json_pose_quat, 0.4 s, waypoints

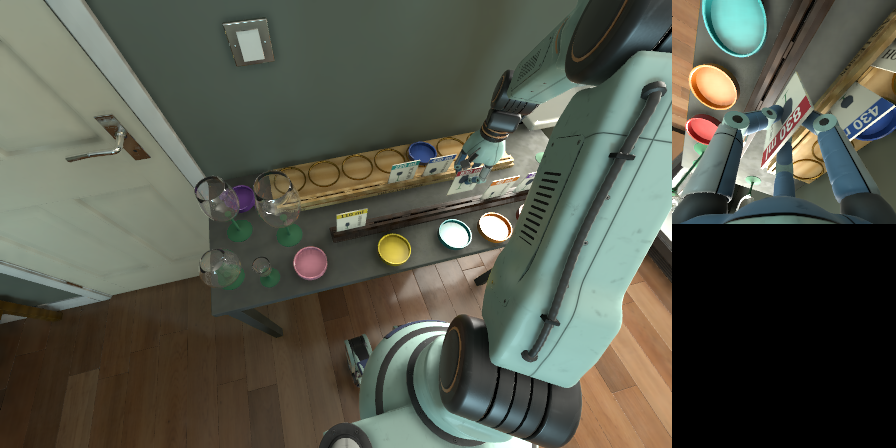R 397 -268 114, -7 1 -100, 100 0 -7, 0, tips 0 -8 145, 4 4 146, -5 4 146. Base. Head -14 62. Camera 33 195 717, 45 -11 -88, -24 -97 0
{"arm": {"position": [0.397, -0.268, 0.114], "rotation": [0.026, -0.708, -0.705, 0.023], "gripper": 0.000, "thumb": [0.000, -0.008, 0.145], "index": [0.004, 0.004, 0.146], "middle": [-0.005, 0.004, 0.146]}, "base": [0.000, 0.000, 0.000], "head": [-0.240, 1.086]}

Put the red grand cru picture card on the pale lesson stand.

{"arm": {"position": [0.450, -0.321, 0.133], "rotation": [0.024, -0.708, -0.706, 0.021], "gripper": 0.047, "thumb": [0.000, 0.023, 0.121], "index": [-0.032, -0.018, 0.105], "middle": [0.030, -0.017, 0.107]}, "head": [-0.238, 1.086]}
